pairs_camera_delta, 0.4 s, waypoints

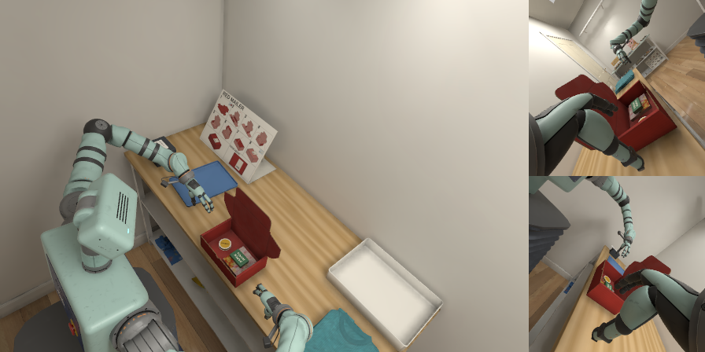R -10 411 1097, -26 44 86, -40 -86 31, 70, tips 13 -2 104, 18 80 106, 4 81 105. L -248 122 1351, 16 83 54, -78 -22 59, 80, tips 12 7 104, 18 -86 105, 3 -85 105. Base. Camera 2012, 11 -70 -70

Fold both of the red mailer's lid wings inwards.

R: position x=+6 y=-118 z=+28 rotation rx=+5.6 ry=-9.3 rz=-13.4 thumb thumb_x=+0 thumb_y=+0 thumb_z=+0 index index_x=+0 index_y=+0 index_z=+0 middle middle_x=+0 middle_y=+0 middle_z=+0 | L: position x=+65 y=-62 z=-52 rotation rx=+0.6 ry=+20.2 rz=+11.5 grip=-9 thumb thumb_x=+0 thumb_y=-5 thumb_z=+0 index index_x=+0 index_y=+4 index_z=+0 middle middle_x=+0 middle_y=+5 middle_z=+0 | base forward=+0 left=+0 turn_left=+0.0
